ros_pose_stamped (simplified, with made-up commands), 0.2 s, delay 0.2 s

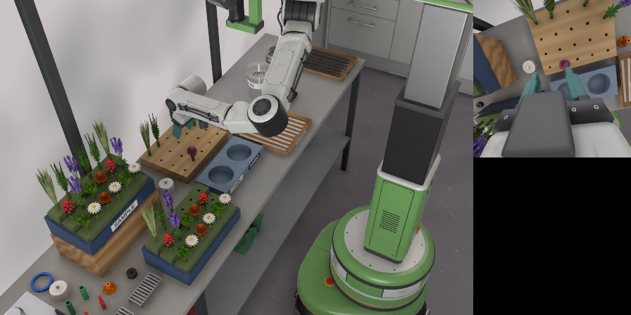R 654 264 979, 34 -3 -94, -10 -99 0, 52. Base. Camera -285 1319 2192, 40 -59 -70, -85 -52 -5
pose: {position: {x: 0.6535, y: 0.2644, z: 0.9785}, orientation: {x: 0.984, y: -0.050, z: 0.171, w: 0.007}}
gripper: {position: 0.0521}
base: {forward: 0.0000, left: 0.0000, turn_left: 0.000}

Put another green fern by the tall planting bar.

pose: {position: {x: 0.7087, y: 0.2152, z: 0.9833}, orientation: {x: 0.965, y: -0.197, z: 0.171, w: 0.031}}
base: {forward: -0.0001, left: 0.0001, turn_left: 0.000}
